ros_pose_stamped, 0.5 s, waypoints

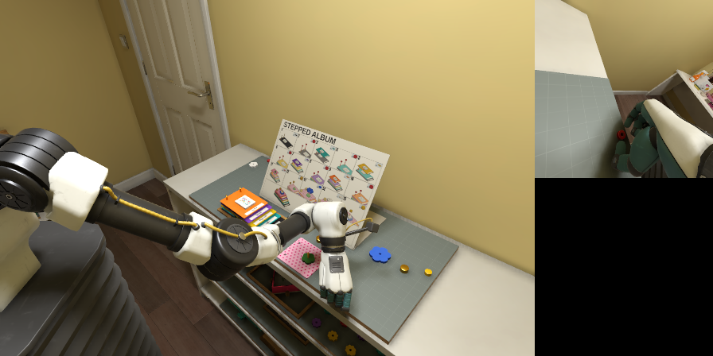R 176 -664 818, 0 0 -100, -100 -8 0, 15, tips 17 25 106, 17 67 108, 6 44 74, -10 40 66, -21 39 60. Base. Camera -353 -589 1558, 82 13 -56, 10 -99 -8
pose: {position: {x: 0.1755, y: -0.6637, z: 0.8183}, orientation: {x: -0.735, y: 0.678, z: 0.000, w: 0.001}}
gripper: {position: 0.0155}
thumb: {thumb_x: 0.0174, thumb_y: 0.0249, thumb_z: 0.1065}
index: {index_x: 0.0174, index_y: 0.0669, index_z: 0.1079}
middle: {middle_x: 0.0060, middle_y: 0.0438, middle_z: 0.0740}
ring: {ring_x: -0.0099, ring_y: 0.0403, ring_z: 0.0658}
little: {little_x: -0.0214, little_y: 0.0394, little_z: 0.0597}
base: {forward: 0.0000, left: 0.0000, turn_left: 0.000}

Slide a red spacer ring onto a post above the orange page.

pose: {position: {x: 0.1756, y: -0.6647, z: 0.8096}, orientation: {x: -0.735, y: 0.678, z: -0.001, w: 0.001}}
gripper: {position: 0.0124}
thumb: {thumb_x: 0.0172, thumb_y: 0.0276, thumb_z: 0.1063}
index: {index_x: 0.0172, index_y: 0.0667, index_z: 0.1072}
middle: {middle_x: 0.0060, middle_y: 0.0435, middle_z: 0.0748}
ring: {ring_x: -0.0101, ring_y: 0.0402, ring_z: 0.0658}
little: {little_x: -0.0216, little_y: 0.0392, little_z: 0.0597}
base: {forward: -0.0001, left: -0.0001, turn_left: 0.000}
